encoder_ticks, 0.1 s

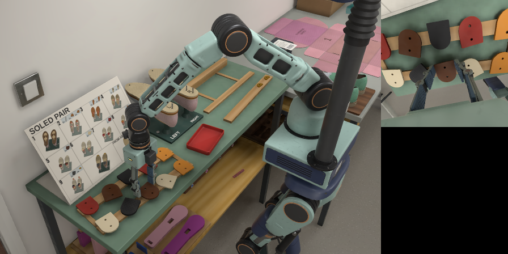R joints -50 48 1 87 -1 45 51, 384 437 37, 0 1 -100, 1 -100 -1, 59. Torso joints 411. Base. Camera -279 1070 1006, 47 -63 -62, -80 -60 0
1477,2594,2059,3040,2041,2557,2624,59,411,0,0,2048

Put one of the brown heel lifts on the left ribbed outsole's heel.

1487,2564,2060,3050,2041,2576,2615,51,411,0,0,2048
